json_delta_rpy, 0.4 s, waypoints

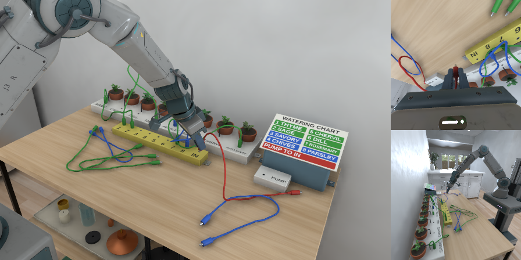R 615 -222 119, 36 -22 -91, 53 85 1, 13. Base. Camera -76 -588 625, 75 42 -51, 51 -86 4

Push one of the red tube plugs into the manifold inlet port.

{"arm": {"position": {"x": 30.3, "y": 40.6, "z": -4.4}, "rotation": {"roll": -4.8, "pitch": -7.9, "yaw": 13.4}, "grip": 0.00}}
